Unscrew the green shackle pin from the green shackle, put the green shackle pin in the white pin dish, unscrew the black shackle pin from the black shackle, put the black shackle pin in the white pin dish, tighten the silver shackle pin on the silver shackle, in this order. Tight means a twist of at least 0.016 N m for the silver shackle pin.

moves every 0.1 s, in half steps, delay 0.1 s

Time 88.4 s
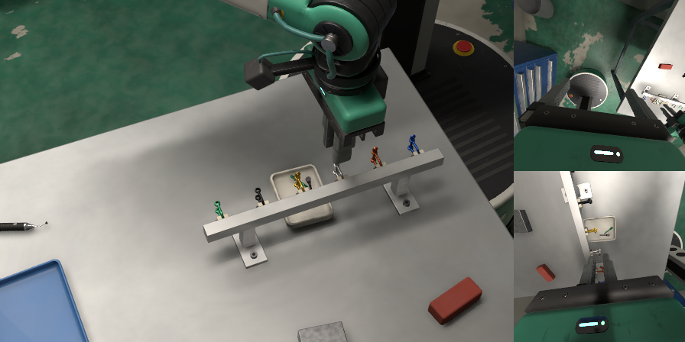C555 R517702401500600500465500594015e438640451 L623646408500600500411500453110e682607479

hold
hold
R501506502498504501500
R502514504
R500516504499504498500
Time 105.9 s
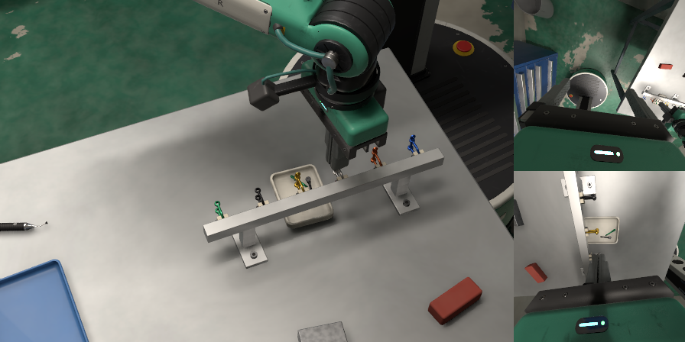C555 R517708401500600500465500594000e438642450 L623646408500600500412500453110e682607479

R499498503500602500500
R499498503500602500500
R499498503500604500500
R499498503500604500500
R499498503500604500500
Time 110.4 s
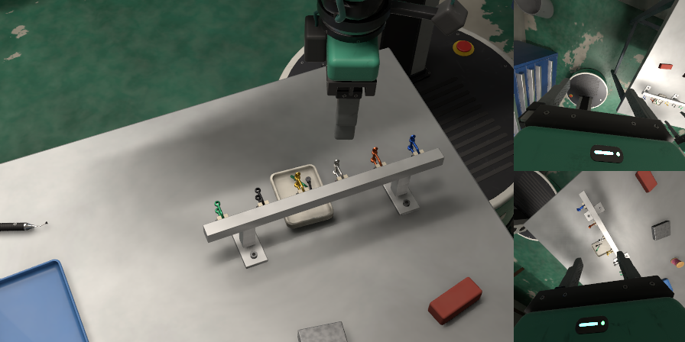C555 R517683401500600500497500400066e440649448 L623646408500600500412500453110e682607479

hold
hold
hold
hold
hold
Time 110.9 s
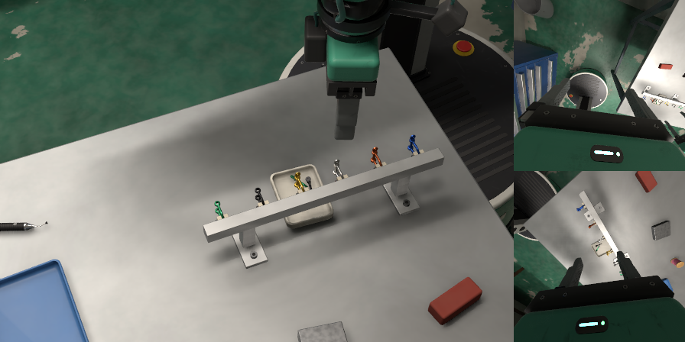C555 R517683401500600500497500400066e440649448 L623646408500600500412500453110e682607479

done
